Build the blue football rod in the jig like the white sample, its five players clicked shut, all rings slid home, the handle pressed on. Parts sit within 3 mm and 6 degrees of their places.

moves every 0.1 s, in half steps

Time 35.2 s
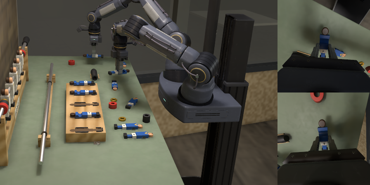C522 R442681826500600500492500600029e504582797 L482681761500600501545501410029e502602687

R508464367497498500500 L483466372502436499500e494446384
R507468362 L484468367501434502500e504448384
R510470365497498500500 L483468370501436502500
R510468365 L483468370500436500500
R508468367497498500500 L484470371500436500500
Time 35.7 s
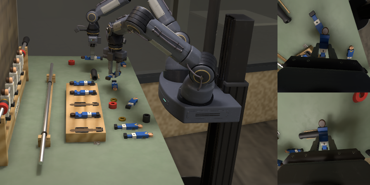C522 R444673790500600498490502599029e509570784 L477672727498600503587503451029e505587656

R506470368497498500500 L484470371500436500500
R507470365497498500500 L482470371501436502500
R507472362 L482472368500434503500
R508476367498498501500 L483478370498436501500e552472431
R507486365496498501500 L483486370498436501500e550478435
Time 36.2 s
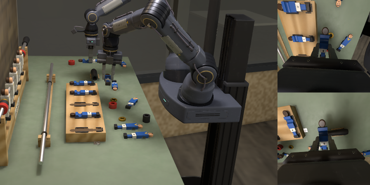C522 R446665751500600496488504599029e511566772 L472665689496600501599504515029e519576635

R507496362 L484496367501434502500
R509504364498498501500 L482504368500434503500
R507510362498498501500 L484510367498434501500
R507512362496498501500 L484512367498434501500
R507514365 L481514366498434501500
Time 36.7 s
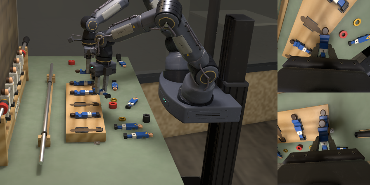C522 R447667714500600494487506599029e505568756 L467667653495600498572505570029e531572623

R508514367498498501500 L483514370497434502500
R509514364498496501500 L484512367497434502500
R507512362 L484512367497434502500e505518469
R507514365496498501500 L484514367498434501500
R506516371 L484518374498438501500
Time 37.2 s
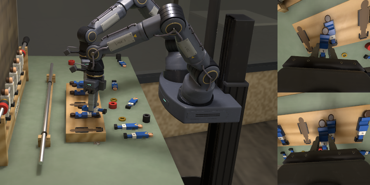C522 R449672677500600493485507599029e500578733 L462671617497600493518507598029e533575615

R507518382 L486518387497442502500
R508522404498498501500 L489520409496452501500
R506524429 L493522431497466500500
R502520462 L496520463498482501500
R501514487 L501514487498492501500
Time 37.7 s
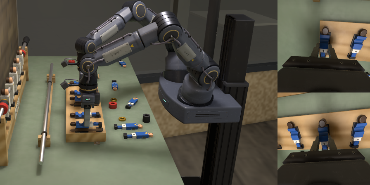C522 R450678657500600492484508598029e499590717 L459677598499600491486509599029e529581611

R502506499 L502506499
R502500503498500501500 L500500503500500500500
hold
L502498503
hold
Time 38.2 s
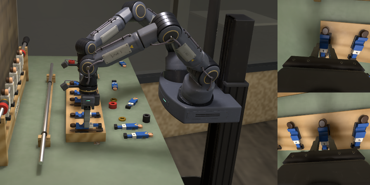C522 R450678657499600492484508598029e499590717 L460678598499600491485509598029e529582611

hold
R501498504 L501498504
R500500507 L502498506
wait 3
R501498502
hold
hold
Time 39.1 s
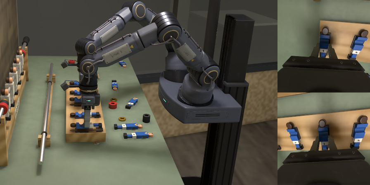C522 R449678658499600492484508598029e499590717 L460678599499600491485509598029e529582611

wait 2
R502506503 L498502504501498504500
R502514503497500500500 L495508503500496507500
R501514502 L498508501499498506500
R502508503 L501506502
R504502502 L505502504
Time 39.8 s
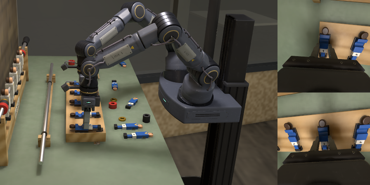C522 R449681658499600490484509598029e498591717 L459680599496599491484508598029e529582611

R507500503500500497500 L508502504499500498500
R506500505 L506502505500500497500
R503500508502500496500 L502502506503500498500
R502502506510500497500 L499502506510500500500
R502502503518500502500 L500502503517500503500
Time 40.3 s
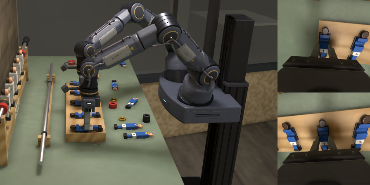C522 R450682658502600494484506599029e498592716 L459681599497600494484506598029e529583610

R501504502 L501502502514500502500
L500502500
R501500502500500500500
R501500502
L501502502
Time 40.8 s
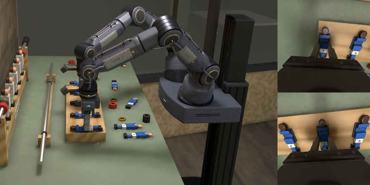C522 R450682658500600500484500599029e498594713 L459681599497600500484500599029e529585608

hold
hold
hold
L501498502500500500500
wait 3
R501500502500500500513 L501498502498500501513
hold
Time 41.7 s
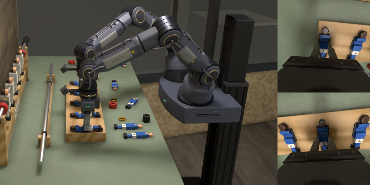C522 R450682658500600500484500599029e499594713 L459681599497600500484500599029e529585608

L501498502500500500500
hold
hold
hold
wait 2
R502488503 L501490502
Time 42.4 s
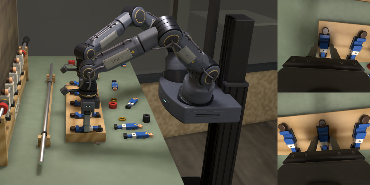C522 R450682658500600500484500599042e498595713 L459681599497600500484500599042e529585608

R502474503 L501482502498500501500
R501454502 L495468503498506501500
R498442504500496500508 L488460504497516500508
R490440514501486502500 L475460506494532499500
R477446526503474500500 L464464508493544500500
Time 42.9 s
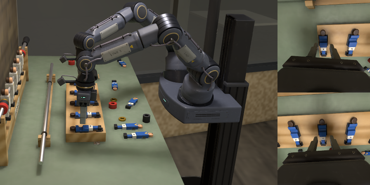C522 R448670660500600501477499597042e500590715 L455673599497600498501503600042e529583609

R460466543506458501500 L453472509491556501500
R445488557510444503500 L447480508488564501500
R433504565510432507500 L444486511487566502500
R428512568510428507500 L445490509489566505500
R426514572509424509500 L443496509490566507500
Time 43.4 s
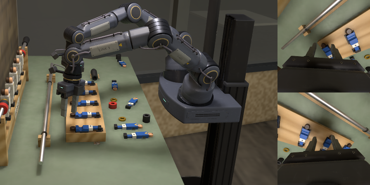C522 R431669675493600507429490570050e494593721 L440669601491599491555512582050e522588612

R423514572508422511500 L441504510490568507500
R423514572506424513500 L442512512490568507500
R424514569505424511500 L442516512491566509500
R427516567504426512500 L445520512493564510500
R436518558501434512500 L450522513495558511500
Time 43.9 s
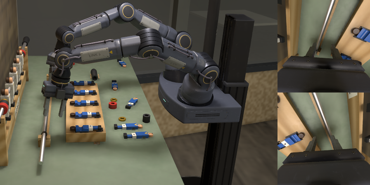C522 R413673691481598503403480514050e487596733 L426673604480598492589521541050e515598612

R449520546500446510500 L463526509497546510500
R463522534499460508500 L473526507497532507500
R481520518499478506500 L486520505498516504500
R493516510500490503500 L497514502
hold
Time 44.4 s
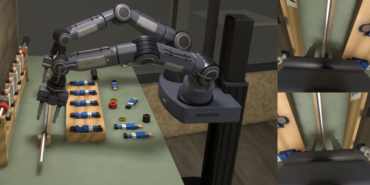C522 R404679699475597496405475483050e483599741 L419679605474597496595526516050e511605612

L503500500500500500500
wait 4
R503498500
hold
R503500500
hold
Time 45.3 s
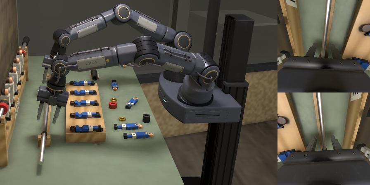C522 R404679699475597496405475484050e483599741 L419679605474597496595526516050e511605612

hold
hold
R502504503 L501506502
R501512502 L500512503
R498524501 L497522502
R497530502 L496528501498502501500e489528498
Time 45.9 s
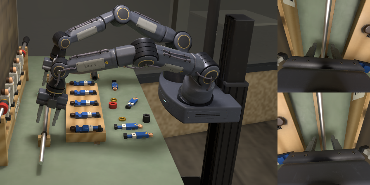C522 R403683699475597496405475484050e482601741 L418683605474597496595526516050e510607612

R497528502500502500500 L497526500
R498516501 L500516500
R501506502 L501506502
hold
hold
R503498500500500500460 L501498502500500500460
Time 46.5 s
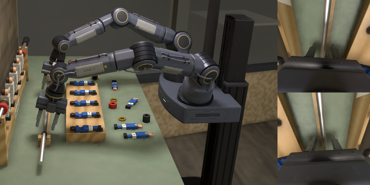C522 R403686699475597496405475485050e481604740 L418686605474596496595526515050e510610611

R503498500500500500460 L501496502500500500460
R503498500500500500460 L501496502500500500460
hold
R501498502500500500460
L502498503500500500464
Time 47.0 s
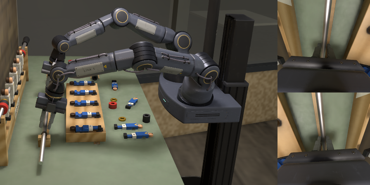C522 R403686699475597496404475485016e481604740 L418686605474597496595526515016e509610612

hold
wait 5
R503492500 L504492502
R503482500 L504482502
R503462500 L501462502
R504446502 L504446502
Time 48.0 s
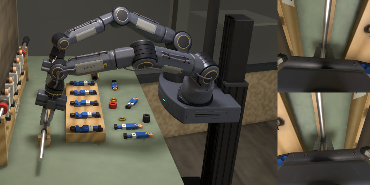C522 R403682698475597496404475485015e482602740 L418682605474597496595526515015e510608612

R515440504500500500500 L515440504499500498500
R527444507500500497500 L530446508501500494500
R551458510501500492500 L551458510502500489500
R573474512502500486500 L574476514503500483500
R595486516503500480500 L595488516502500479500
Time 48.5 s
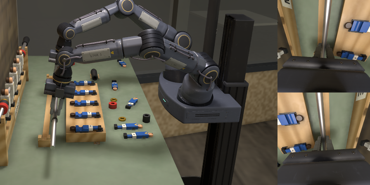C522 R415672701483599497403483484015e486591744 L430672607483598497597517516015e516598610

R604494519504500478500 L607496519504500478500
R598504516503500480500 L600504517504500478500
R584512514503500483500 L585512516503500480500e526486484
R559520510502500486500 L560522511502502486500
R535522507 L535524507501502492500
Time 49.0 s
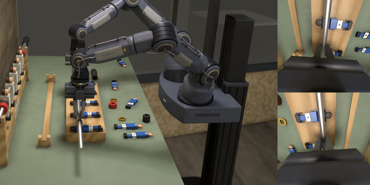C522 R436675704499600500401499484015e492583749 L451675610498600500599501516015e526590606

R518520504500500497500 L516520506501502494500
R507514503 L507514503
L504506502
R501500502
hold
hold
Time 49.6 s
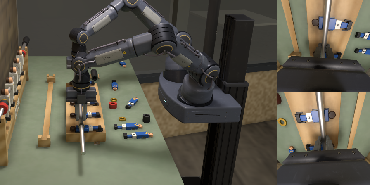C522 R437678704500600500401500484015e491583749 L452678611500600500599500516015e526591606

L501496502
hold
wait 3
R500500500 L501500502
R498504501500500500500 L501506502
R498508501 L501510502
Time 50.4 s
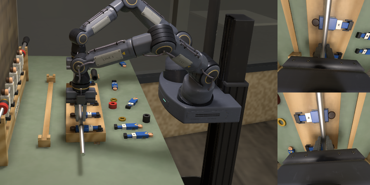C522 R436679704500600500401500484015e490584749 L452680610500600500599500516015e525592606

R501510502 L501510502
R503508500 L501508502
R501506502 L502506503
R501502502
L502500503
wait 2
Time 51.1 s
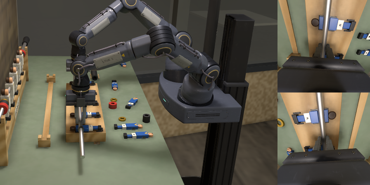C522 R436682704500600500401500484015e490585749 L452682610500600500599500516015e524593605

R501496502 L501496502
hold
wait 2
R501498502500500500520 L501498502500500500520
hold
hold
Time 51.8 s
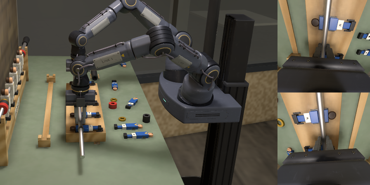C522 R436682704500600500401500484019e489585749 L452682610500600500599500516024e524593605

hold
hold
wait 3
R504490502 L504496502
R504480502 L504494502
R509462509 L504486502
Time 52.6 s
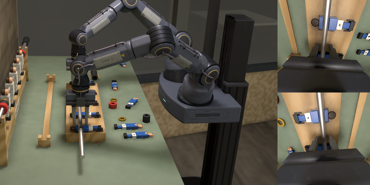C522 R437680704500600500401500484035e490584749 L452681610500600500599500516035e524593605

R517450517500500500515 L502480503
R538450532500502500500 L502474503
R558460550 L501472502
R575478571498504501500 L501468502
R589496584 L501468502
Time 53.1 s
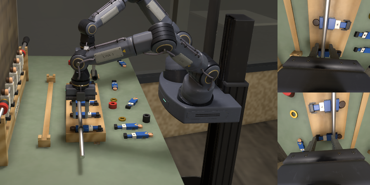C522 R448670715499600500401499485050e501572759 L452675610500600501599500516035e526590606

R594512588499504498500 L501470502
R593524586 L501470502
R587538581502502499500 L501470502
R583546576502504499500 L501470502
R567546560 L503474500
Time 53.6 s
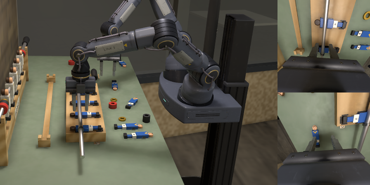C522 R469676734499600500401499488050e514563773 L452668611500600500599500516035e527587608

R549542544 L503478500
R529532524 L500484500
R515522511 L500488500
hold
R501502502
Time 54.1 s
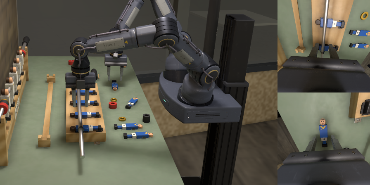C522 R478685742500600500401500489050e514564774 L452664610500600500599500516035e528586608

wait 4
L503498500
hold
hold
R503506500
R503514500
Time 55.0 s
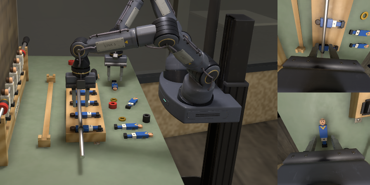C522 R478686742500600500401500489050e514564774 L452664610500600500599500516035e528586608

R501524502500502500500
R501532502
R503528500
R503518500
R501508502498500501500 L503498500
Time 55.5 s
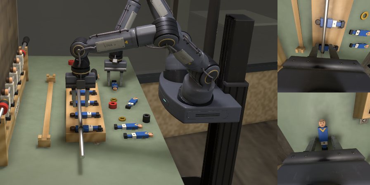C522 R478692742500600500401500490050e508567771 L452664610500600500599500516035e528586608

hold
hold
R503500500500500500460
R503500500500500500460
R503498500500500500460
R500498500500500500460
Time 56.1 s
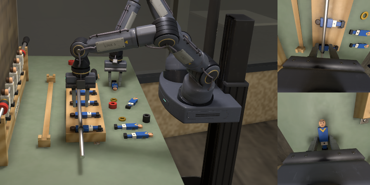C522 R478693743500600500401500490032e508567771 L452664610500600500599500516035e528586608

R500498500500500500468
hold
hold
hold
hold
R503500500
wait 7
R501490502
R502476499
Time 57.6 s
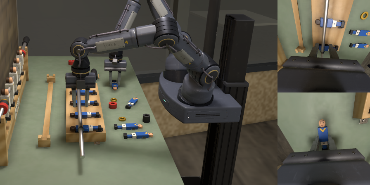C522 R478692742500600500401500490029e509567772 L452664610500600500599500516035e528586608

R499458491500506500500
R492446479500512500500
R485440454500524500500
R477444430500536500500
R468452403500550500500
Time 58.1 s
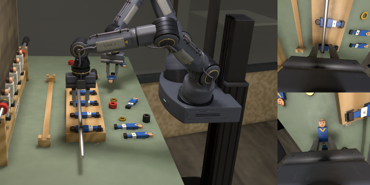C522 R475679733500600500400500507029e514563770 L452664610500600500599500516035e528586608

R461460383500560500500
R462468377500562500500
R461472376498564501500
R459478377498564501500
R458486375498566501500
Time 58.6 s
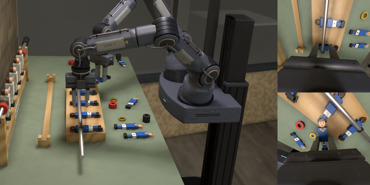C522 R463670697500600500424500565029e508567747 L452664610500600500599500516035e528586608

R459494377498566501500
R459500377498566501500
R460504379498564501500
R462508387498558501500
R469512409498548501500
